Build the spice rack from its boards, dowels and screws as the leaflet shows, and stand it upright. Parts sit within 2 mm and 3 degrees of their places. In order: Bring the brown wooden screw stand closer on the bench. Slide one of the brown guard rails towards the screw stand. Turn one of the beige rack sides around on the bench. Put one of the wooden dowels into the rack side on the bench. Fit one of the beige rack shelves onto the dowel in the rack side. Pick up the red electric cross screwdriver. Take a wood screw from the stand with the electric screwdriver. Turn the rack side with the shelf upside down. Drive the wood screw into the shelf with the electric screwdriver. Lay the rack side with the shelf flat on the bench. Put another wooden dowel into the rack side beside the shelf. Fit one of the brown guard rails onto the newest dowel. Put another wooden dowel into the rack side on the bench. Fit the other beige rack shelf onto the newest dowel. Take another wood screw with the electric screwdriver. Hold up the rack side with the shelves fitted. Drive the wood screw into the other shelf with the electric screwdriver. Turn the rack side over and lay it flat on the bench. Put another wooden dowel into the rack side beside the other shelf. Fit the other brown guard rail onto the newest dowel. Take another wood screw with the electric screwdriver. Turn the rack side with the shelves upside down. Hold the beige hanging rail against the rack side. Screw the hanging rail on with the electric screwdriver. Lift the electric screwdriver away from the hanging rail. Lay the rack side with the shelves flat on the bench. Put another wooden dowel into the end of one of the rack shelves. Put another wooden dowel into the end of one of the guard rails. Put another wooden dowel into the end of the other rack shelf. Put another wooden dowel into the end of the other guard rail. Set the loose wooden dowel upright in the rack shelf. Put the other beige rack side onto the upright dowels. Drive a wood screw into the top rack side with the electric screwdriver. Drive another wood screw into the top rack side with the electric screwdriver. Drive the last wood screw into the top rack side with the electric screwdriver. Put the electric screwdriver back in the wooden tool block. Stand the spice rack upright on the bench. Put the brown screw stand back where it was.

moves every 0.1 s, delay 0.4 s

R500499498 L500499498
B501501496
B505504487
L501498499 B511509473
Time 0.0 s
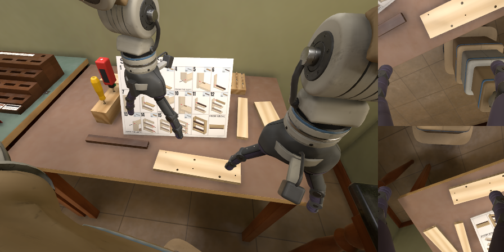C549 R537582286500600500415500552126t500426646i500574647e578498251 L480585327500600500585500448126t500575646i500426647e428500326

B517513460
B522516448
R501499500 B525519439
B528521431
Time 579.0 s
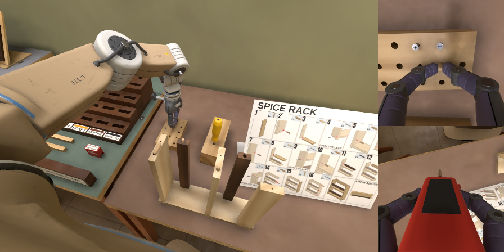C549 R598585263500600500415500552035t500473645i500524646e622509217 L487647383499600500528500596003t500509646i500490647e463552338

L498490497
L498488498
L499483498
L499477497
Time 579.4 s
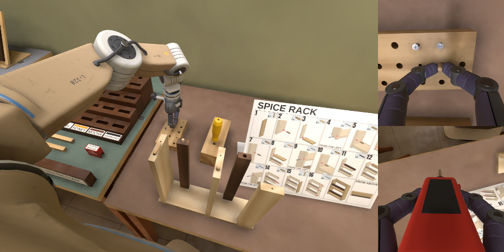C549 R598585263500600500415500552035t500473645i500524646e622509217 L487646383500600500528500596004t500509647i500489647e462552338

L500472495
L503471490
L507467484
L511460477
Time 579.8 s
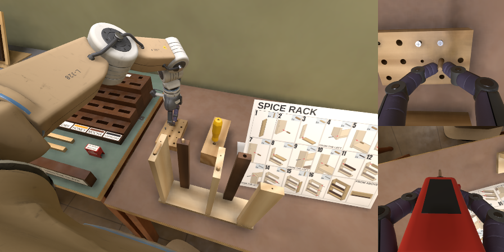C549 R598585263500600500415500552035t500473645i500524646e622509217 L487641383500600500528500596004t500509647i500489647e460547339

L515453472
L517448470e499463494
L518446469t500494498i500508497e504458490
L518446468499500500500t500493497i500509496e508456486
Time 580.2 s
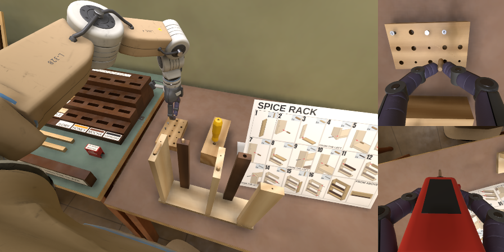C549 R598585263500600500415500552035t500473645i500524646e622509217 L490628378500600501528500596004t500509647i500489647e454536340

L518447468i500510496e510457482
L517447467t500493497i500512495e512459479
L521452463e515463477
L525463457e518472479
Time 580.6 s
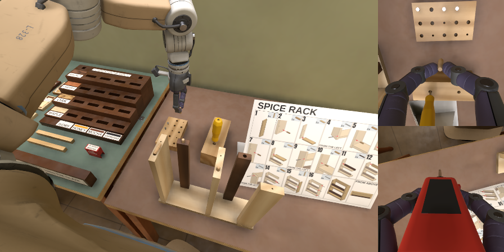C549 R598585263500600500415500552035t500473645i500524646e622509217 L497606366500600501528499596003t500509647i500489647e453519337

L530475451e521478480
L531489448e523487484
L532497446e526495487
L532499445e529499487
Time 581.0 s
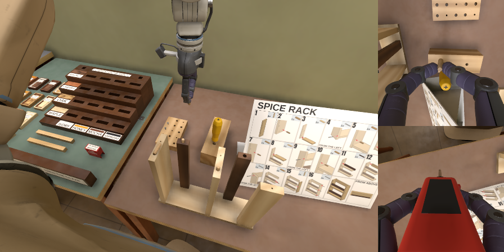C549 R598585263500600500415500552035t500473645i500524646e622509217 L506585352500600501528499596003t500509646i500489647e457503328

L532499445
L530499449i500510496
L525499457i500511495
L517499469t500495498i500508497
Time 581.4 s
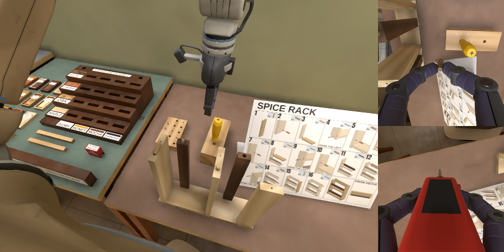C549 R598585263500600500415500552035t500473645i500524646e622509217 L519581330499600501528499596003t500509646i500489647e467499321

L510499481i500507497
L503499492t500496498
hold
hold
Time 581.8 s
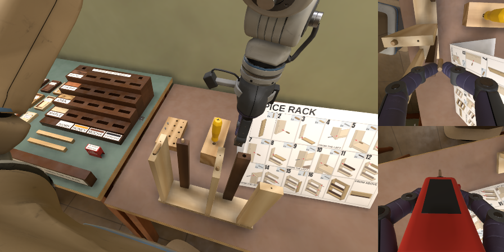C549 R598585263500600500415500552035t500473645i500524646e622509217 L531581310499600501529499596003t500509646i500489647e478499314

hold
hold
L498499500
L497499501
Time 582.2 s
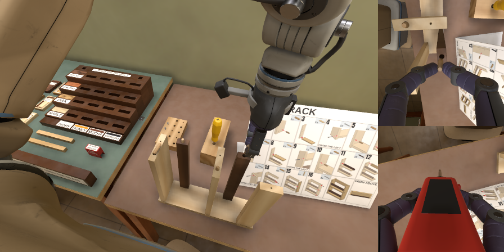C549 R597585264500600500415500552035t500473645i500524646e622509217 L533581307499600500528500596004t500509646i500489647e479499314

L497499501
hold
L498499500
hold
hold
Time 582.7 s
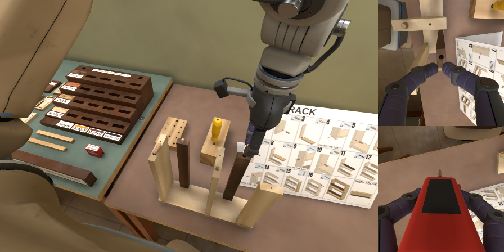C549 R598585263500600500415500552035t500473645i500524646e622509217 L533581307499600500528500596004t500509646i500489647e479499314

L499501500498500501500
L500502500496500503500
L500504500
L499504500
L497504500
L497504499
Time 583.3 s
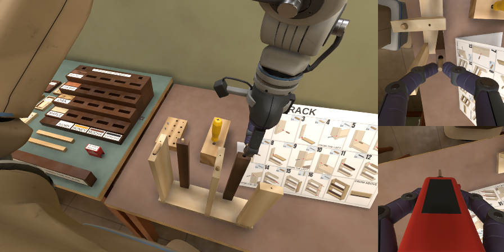C549 R598585263500600500415500552035t500473645i500524646e622509217 L533582307498600498528502596004t500509646i500489647e481500314

L498504499
L499503500
hold
L498500499
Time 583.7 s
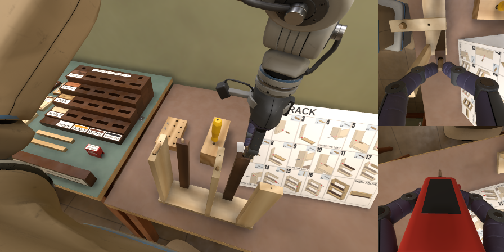C549 R598585263500600500415500552035t500473645i500524646e622509217 L533584307497600497528504596004t500509646i500489647e481502314

L498499499
hold
Lt500495498
hold
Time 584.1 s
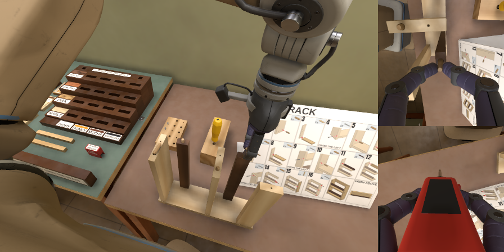C549 R598585263500600500415500552035t500473645i500524646e622509217 L533585307497600497528504596003t500509646i500489647e481502315

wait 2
Lt500497499i500505498
Lt500499500i500502500
Lt500501500i500499500
Lt500503500i500497500
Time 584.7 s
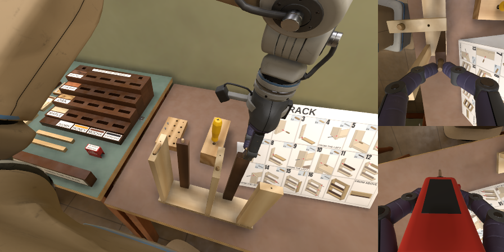C549 R598585263500600500415500552035t500473645i500524646e622509217 L533585307497600497528504596003t500509646i500489647e481502315

Lt500505500i500495500
Lt500517499i500485499
Lt500513500i500488500
Li500492500
Lt500502500
hold
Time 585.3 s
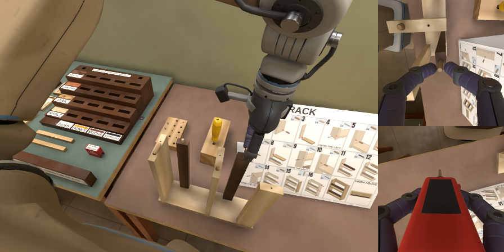C549 R598585263500600500415500552035t500473645i500524646e622509217 L533585307497600497528504596016t500516647i500484647e481502315

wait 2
L497503498502500498500
L496509497503500497500
L496518497503500497500
L498527499
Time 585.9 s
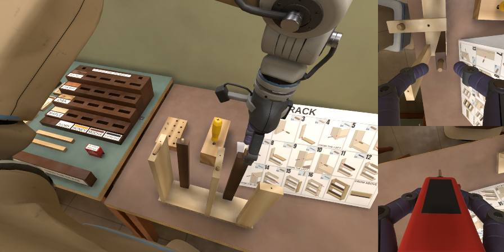C549 R598585263500600500415500552035t500473645i500524646e622509217 L533585307497600497528504596033t500525646i500476647e481502315

L498534499
L498537499
L498533499
L499524499
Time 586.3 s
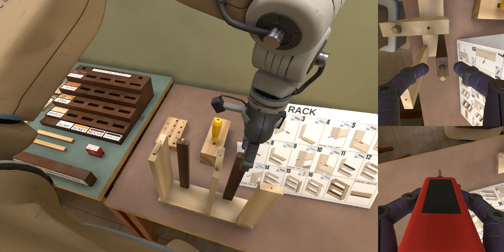C549 R598585263500600500415500552035t500473645i500524646e622509217 L533593307500600500528500596033t500525646i500476647e482506318

L498516499
L498509500
L498507500
L498508500
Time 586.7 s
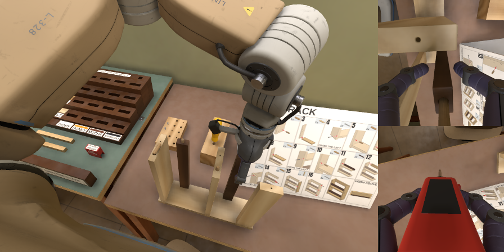C549 R598585263500600500415500552035t500473645i500524646e622509217 L533607306500600500528500596033t500525646i500476647e485515321

L498510500
L498511500
L498512500
L497513500
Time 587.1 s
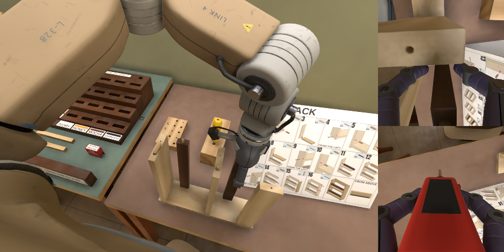C549 R598585264500600500415500552035t500473645i500524646e622509218 L533610307500600500528499596033t500525646i500476647e485517322

L497514499
L497515499
hold
hold
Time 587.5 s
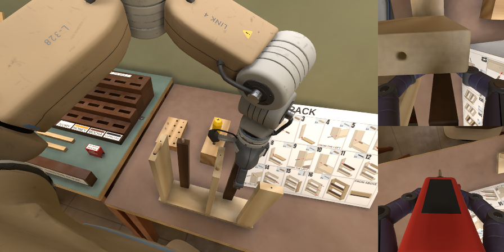C549 R598585264500600500415500552035t500473645i500524646e622509218 L533612307501600501528499596033t500525646i500476647e486519322

L497499500
L497485500
L498465500e493476493
L498449498
